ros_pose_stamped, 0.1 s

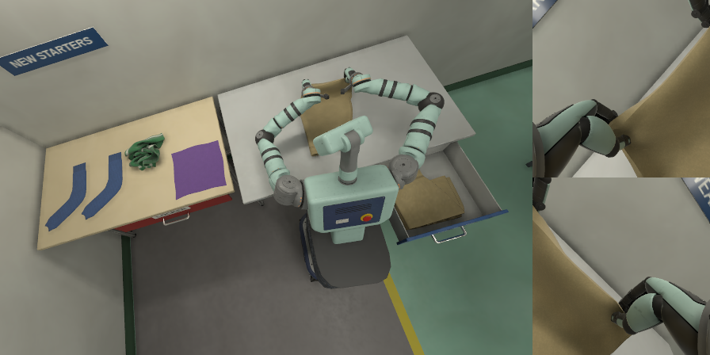R 710 -158 898, 33 0 -94, 94 2 33, 2, tips 12 36 102, 14 50 105, 4 50 104. L 702 49 887, 34 2 -94, -94 -6 -34, 0, tips 11 -36 102, 18 -49 105, 4 -49 105. Base. Camera -198 225 1986, 38 8 -92, -13 -98 -14
right_pose: {position: {x: 0.7099, y: -0.1578, z: 0.8980}, orientation: {x: 0.689, y: 0.705, z: 0.119, w: 0.121}}
right_gripper: {position: 0.0019}
right_thumb: {thumb_x: 0.0121, thumb_y: 0.0358, thumb_z: 0.1025}
right_index: {index_x: 0.0136, index_y: 0.0504, index_z: 0.1048}
right_middle: {middle_x: 0.0035, middle_y: 0.0501, middle_z: 0.1043}
left_pose: {position: {x: 0.7024, y: 0.0486, z: 0.8870}, orientation: {x: -0.719, y: 0.673, z: -0.116, w: 0.126}}
left_gripper: {position: 0.0004}
left_thumb: {thumb_x: 0.0108, thumb_y: -0.0360, thumb_z: 0.1023}
left_index: {index_x: 0.0184, index_y: -0.0488, index_z: 0.1053}
left_middle: {middle_x: 0.0040, middle_y: -0.0494, middle_z: 0.1052}
base: {forward: 0.0000, left: 0.0000, turn_left: 0.000}

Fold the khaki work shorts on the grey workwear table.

right_pose: {position: {x: 0.7000, y: -0.1576, z: 0.8994}, orientation: {x: 0.686, y: 0.702, z: 0.136, w: 0.134}}
right_gripper: {position: 0.0000}
right_thumb: {thumb_x: 0.0162, thumb_y: 0.0597, thumb_z: 0.0894}
right_index: {index_x: 0.0165, index_y: 0.0319, index_z: 0.0969}
right_middle: {middle_x: 0.0040, middle_y: 0.0423, middle_z: 0.1003}
left_pose: {position: {x: 0.6957, y: 0.0487, z: 0.8885}, orientation: {x: -0.714, y: 0.674, z: -0.128, w: 0.138}}
left_gripper: {position: 0.0000}
left_thumb: {thumb_x: 0.0162, thumb_y: -0.0586, thumb_z: 0.0899}
left_index: {index_x: 0.0166, index_y: -0.0293, index_z: 0.0958}
left_middle: {middle_x: 0.0040, middle_y: -0.0384, middle_z: 0.1001}
